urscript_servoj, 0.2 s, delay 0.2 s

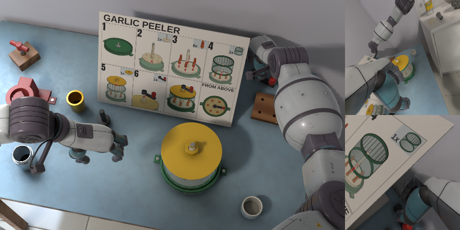R joints 67 47 -67 65 73 -38 -6, 842 -391 67, 3 0 -100, 94 35 2, 40, tips 21 27 153, 30 89 155, 6 87 154. L joints 57 44 -66 132 56 -65 7, 434 -12 206, 1 -1 -100, -33 95 -1, 54, tips 22 -21 153, 30 -95 155, 5 -95 154. Torso joints 543. Camera 34 -260 1387, 42 7 -91, 16 -99 0
servoj([1.1626, 0.8139, -1.1660, 1.1400, 1.2809, -0.6666, -0.1100]) # right
rq_move(168) # right
set_thumb([0.021, 0.027, 0.153]) # right
set_index([0.030, 0.089, 0.155]) # right
set_middle([0.006, 0.087, 0.154]) # right
servoj([0.9986, 0.7763, -1.1450, 2.3027, 0.9760, -1.1379, 0.1149]) # left
rq_move(140) # left
set_thumb([0.022, -0.021, 0.153]) # left
set_index([0.030, -0.095, 0.155]) # left
set_middle([0.005, -0.095, 0.154]) # left
set_torso([0.543])

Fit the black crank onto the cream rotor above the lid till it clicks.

servoj([1.1822, 0.7845, -1.1680, 1.0855, 1.3090, -0.7048, -0.1373]) # right
rq_move(152) # right
set_middle([0.004, 0.102, 0.156]) # right
servoj([1.0007, 0.7720, -1.1466, 2.2857, 0.9849, -1.1339, 0.1036]) # left
set_middle([0.005, -0.094, 0.154]) # left
